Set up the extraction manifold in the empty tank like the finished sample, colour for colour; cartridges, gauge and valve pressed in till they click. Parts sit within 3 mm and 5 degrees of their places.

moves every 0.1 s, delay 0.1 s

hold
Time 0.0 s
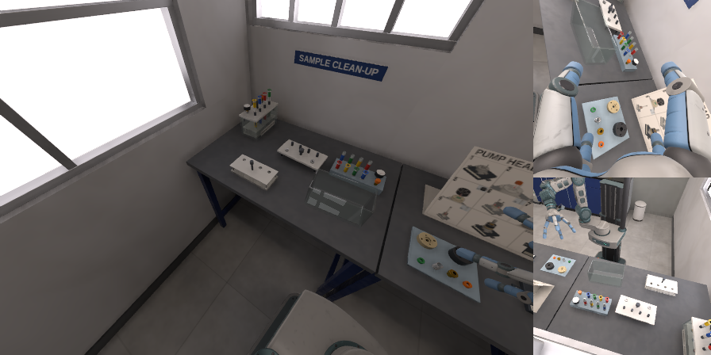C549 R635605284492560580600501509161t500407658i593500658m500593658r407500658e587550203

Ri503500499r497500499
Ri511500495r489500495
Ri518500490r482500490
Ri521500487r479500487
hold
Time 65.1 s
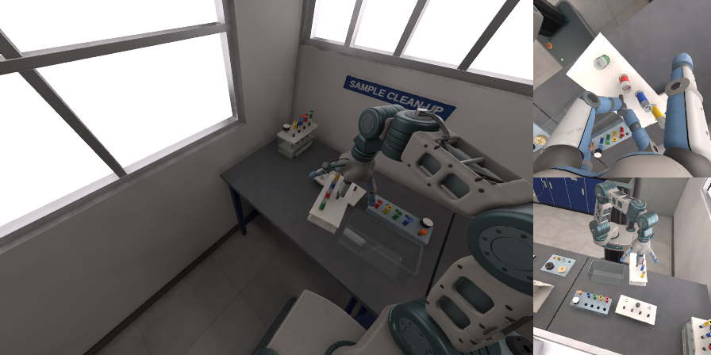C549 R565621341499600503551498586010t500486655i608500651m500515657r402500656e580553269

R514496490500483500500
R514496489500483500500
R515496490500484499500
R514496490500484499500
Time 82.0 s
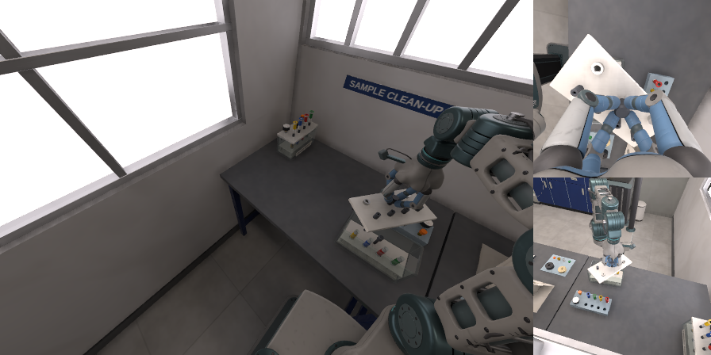C549 R602618329500600500599500516018t500482656i518500656m500519657r480500656e586550260

R503500485499516500500t499535475m498448449
R505500484500517500500t499535475m498448449
R505500483500518500500t499535475m498448449
R504501484499517500500t499535475m498448449
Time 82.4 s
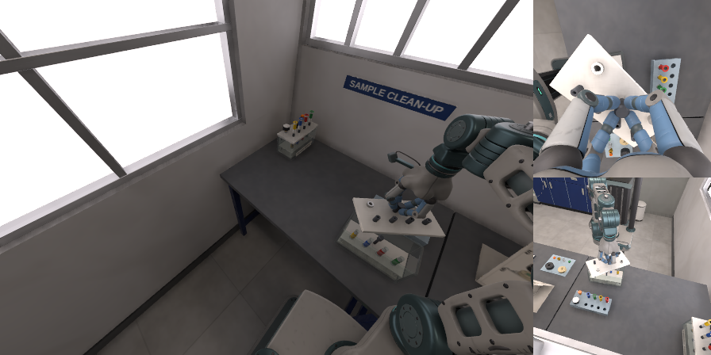C549 R603619322500600500600500491018t500482656i518500656m500519657r480500656e585550253

R504502484499517500500t499535475m498448449
R504502484499517500500t499535475m498448449
R504503483500517500500t499535475m498448449
R504504484500517500500t499535475m498448449
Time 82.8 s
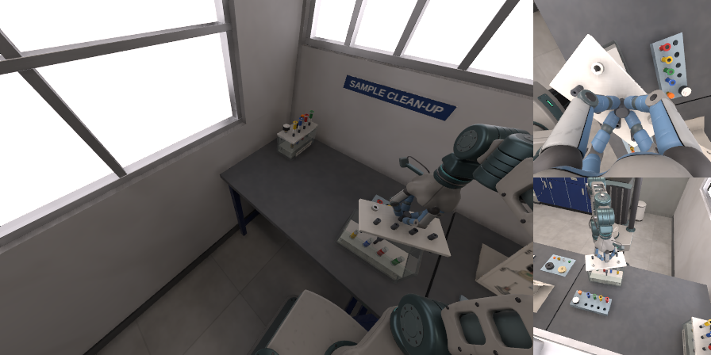C549 R605620316500600499594500466018t500482656i518500656m500519657r480500656e584550248

R504506485500516500500t499535475m498448449
R504507486499516500500t499535475m498448449
R504509487499514500500m498448449
R503510489500511500500m498448449
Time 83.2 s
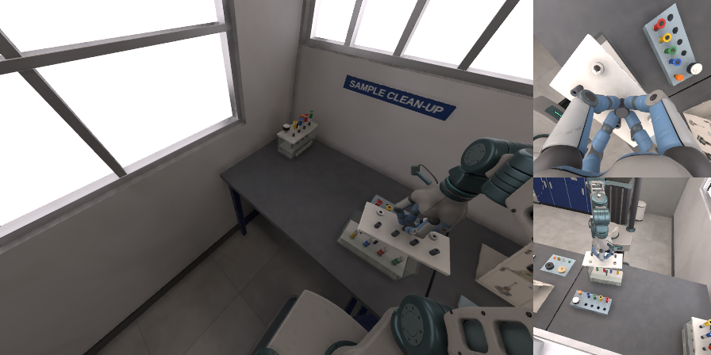C549 R607624309500600499583500444018t500482656i518500656m500519657r480500656e583550243

R502510493500507500500m498448449
R500508496t499535476m498448449r551500449
R500505498499501500500t499535476m498448449
Rt499535476m498448449
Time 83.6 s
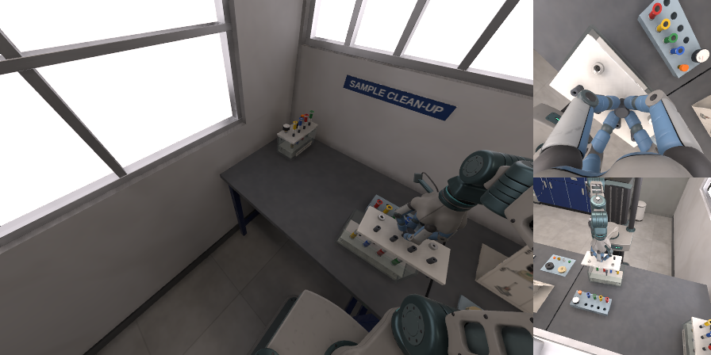C549 R608628307500600499578500437018t500482656i518500656m500519657r480500656e582550241

R500498500t499535476m498448449
Rt499535476m498448449
Rt499535476m498448449
Rt499535476m498448449
R498499504t499535476m498448449
R494500511t499535476m498448449
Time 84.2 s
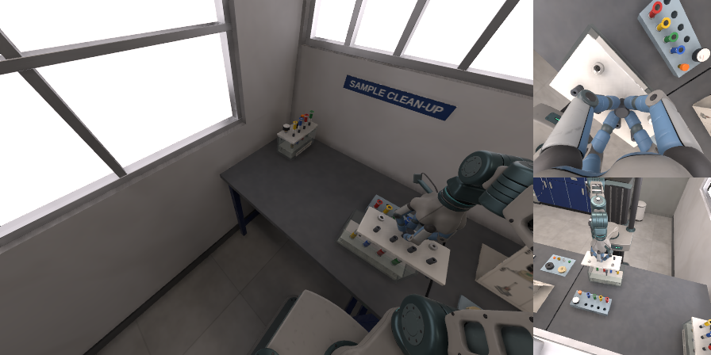C549 R608628307500600499578499437018t500482656i518500656m500519657r480500656e582550241

R491501517t499535476m498448449
R490502518t499535476m498448448
R492503513t499535476m498448448
R496504507501500500500t499535476m498448448r551500448
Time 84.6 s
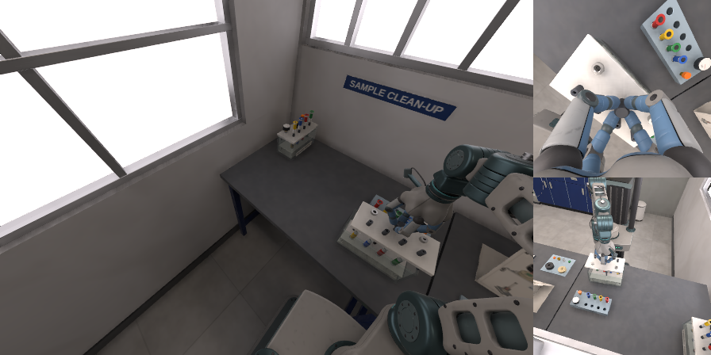C549 R605629313500600499578499437018t500482656i518500656m500519657r480500656e582550246

R499505502t499535476m498448448
R500506500t499534476m498448448
R500507500t499534476m498448448
R500508500t499534477m498448449
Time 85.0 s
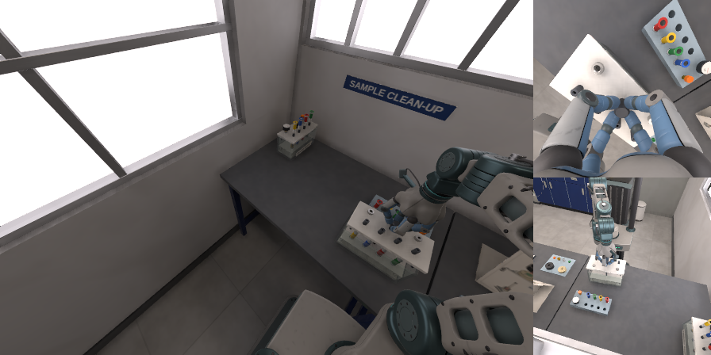C549 R604633315500600500578500437018t500482656i518500656m500519657r480500656e582550248

R500511499t499534477m498448449
R500513499t499534477i452501453m498448449
R499513499t499534477m498448449
R500510500t499534477m498448449
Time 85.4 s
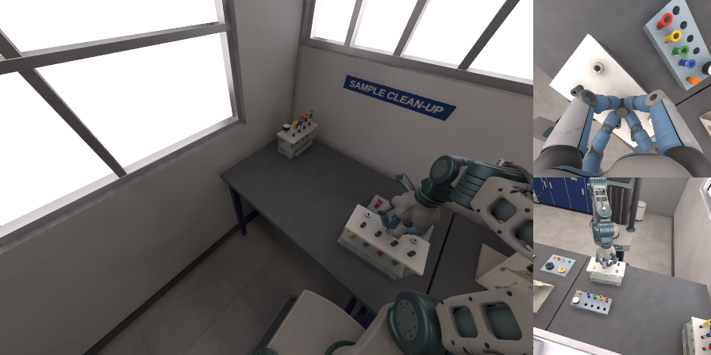C549 R604638315500600500578500437018t500482656i518500656m500519657r480500656e583550249

R500506500t499534477m498448449
R500502500t499534477m498448449
Rt499534477m498448449
Rt499534477m498448449
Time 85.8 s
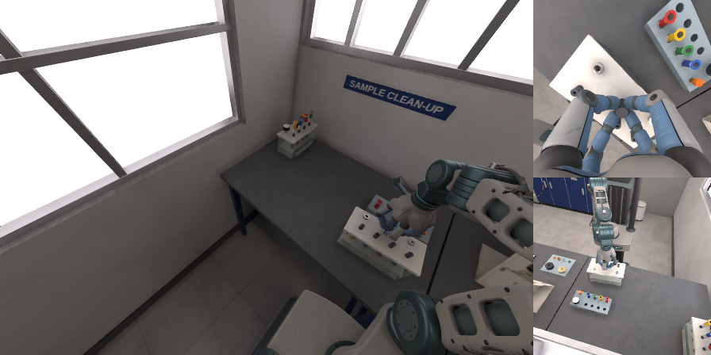C549 R604641315500600499578500437018t500482656i518500656m500519657r480500656e583550251

Rt499534477m498448449
R500500499t500519490i471500480m498468479r532500478
Rt500501500i499500500m500501500r499500500
Rt500498500i502500500m500502500r498500500
Rt500496500i504500500m500504500r496500500
Rt500489500i511500500m500510500r490500500
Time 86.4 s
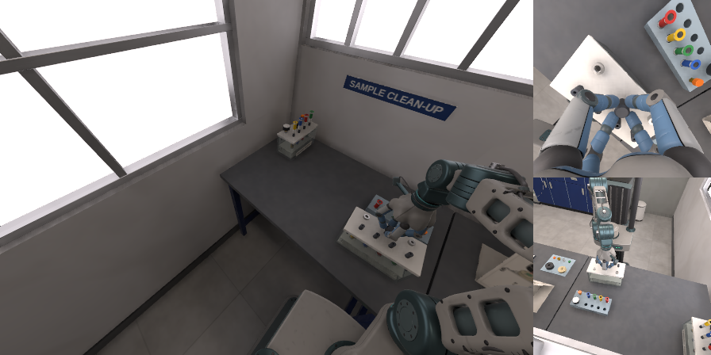C549 R604641315500600500578500437023t500480657i520500657m500522657r478500657e583550251

Rt500485500i516500500m500515500r485500500
Rt500488500i512500500m500511500r490500500
Rt500495500i506500500r495500500
Rt500499501m500501500r499500501
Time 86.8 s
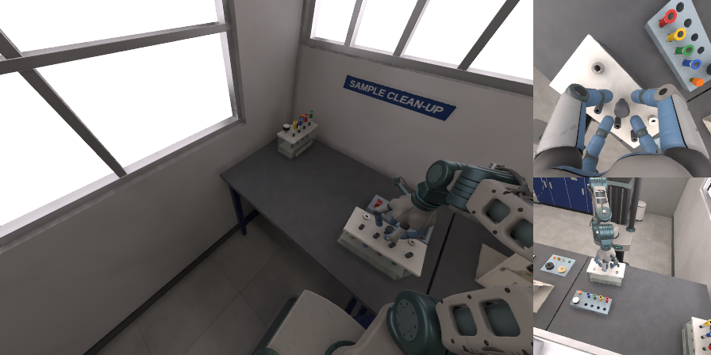C549 R604641315500600500578500437050t500465657i534500657m500534657r466500657e583550251

Ri500500501
R500495500e503500498
R500487501
R503482501
R508482503501498500500
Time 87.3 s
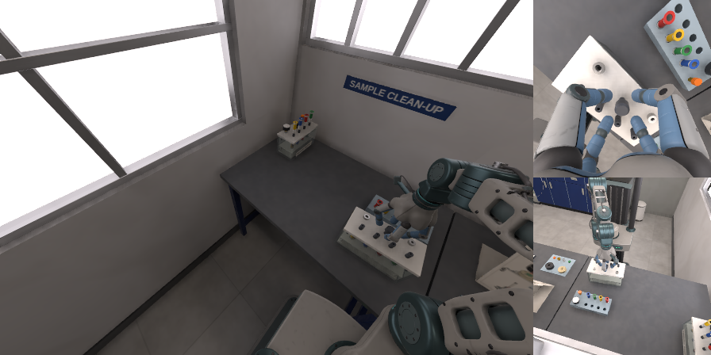C549 R604639315500600500578500437051t500465658i534500658m500535657r465500658e584550250

R520485506503495499500
R534490510506492498500
R544496513508490496500
R549501514508489495500
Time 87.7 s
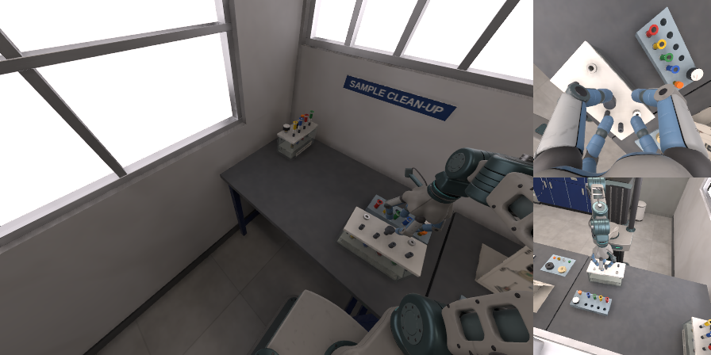C549 R612632317501600504582501442051t500465658i534500658m500535657r465500658e585550249

R550505515507488494500
R550509515506488493500
R549513515503489494500
R548516516499489497500
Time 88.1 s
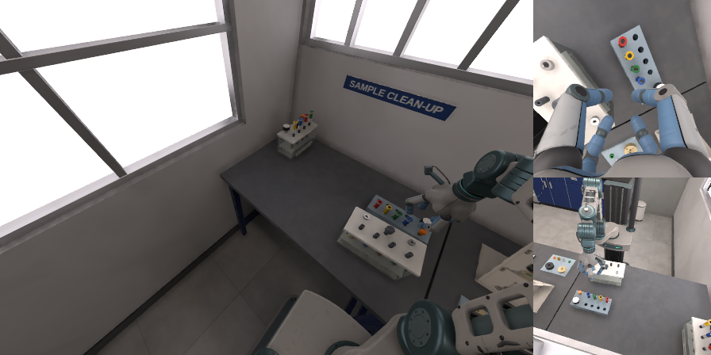C549 R633634324507599515590500457051t500465658i534500658m500535657r465500658e593551254

R547521517495490499500
R545525516493490501500
R539529514493491503500
R532532512493493503500
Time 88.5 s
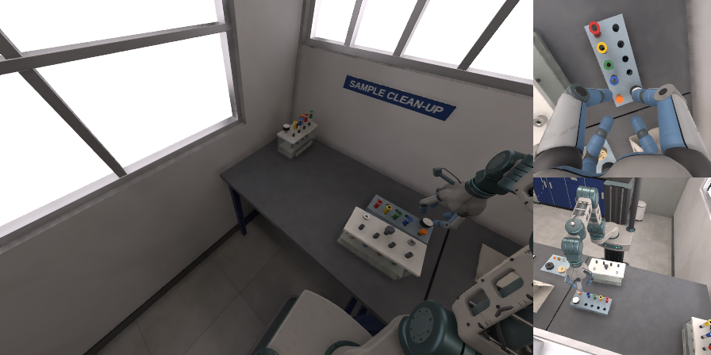C549 R653642330506599510596497472051t500465658i534500658m500535657r465500658e606557268

R524533509494495503500
R514529506496496502500
R507523503497498501500
R503516501
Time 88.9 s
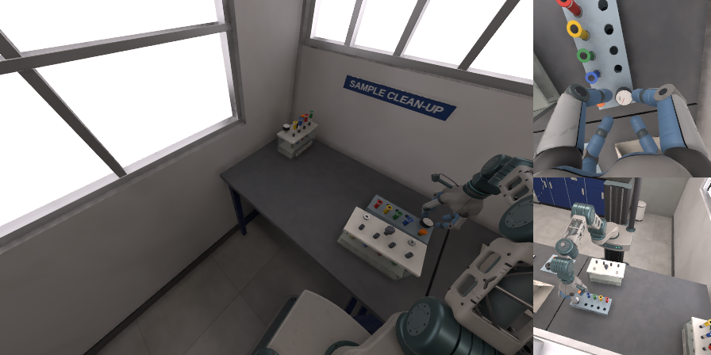C549 R663656333500600501598500481051t500465658i534500658m500535657r465500658e618569280

R500509501
R500503500500500500500
hold
R500500500
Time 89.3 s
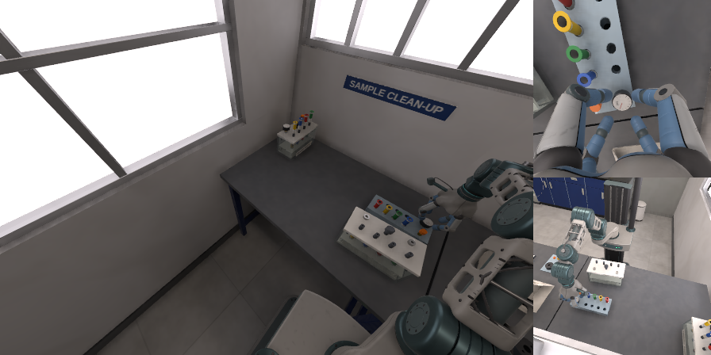C549 R664660334500600500598500481051t500465658i534500658m500535657r465500658e619572283

hold
R500503500
R500509500
R500514500
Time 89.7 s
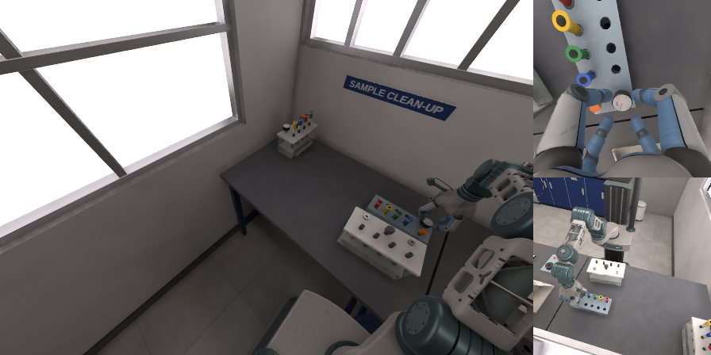C549 R664661334500600500598500481051t500465658i534500658m500535657r465500658e619572283

R500515500
R500513500
R500510500
R500506500
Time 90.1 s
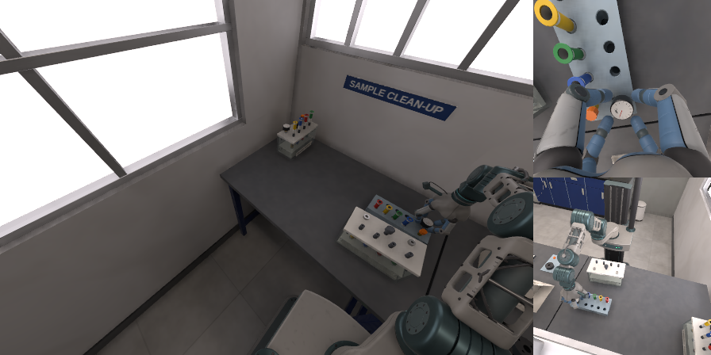C549 R664667334500600500598500481051t500465658i534500658m500535657r465500658e620574284

hold
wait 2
Rt500506500i494500500m500495500r506500500
hold
Rt500506500i494500500r506500500
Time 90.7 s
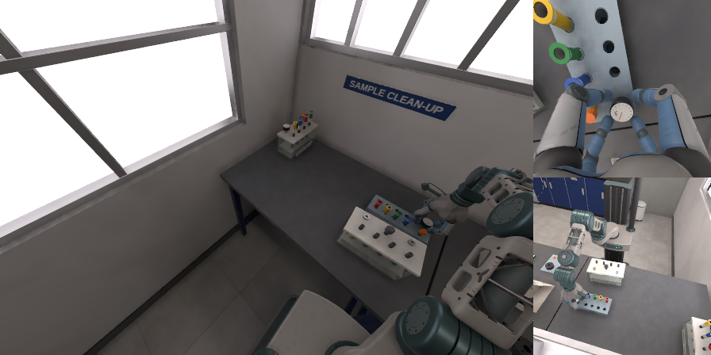C549 R664668334500600500598500481051t500465658i534500658m500535657r465500658e621574284

Rt500506500i494500500m500495500r506500500
Rt500506500i494500500m500495500r506500500
Rt500503500i499500500r501500500
Rt500508496i487500494m500489495r513500494
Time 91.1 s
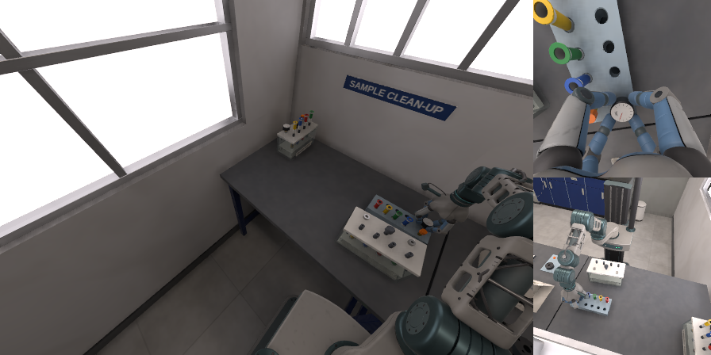C549 R664668334500600500598500481036t500473658i527500659m500529658r472500659e621574284

Rt500524487i465500479m500466481r536500479
Rt500536476i449500459m500450461r551500459
Rt500539472i446500452m500447454r554500452
R500494500t500538473
R500485500r553500453
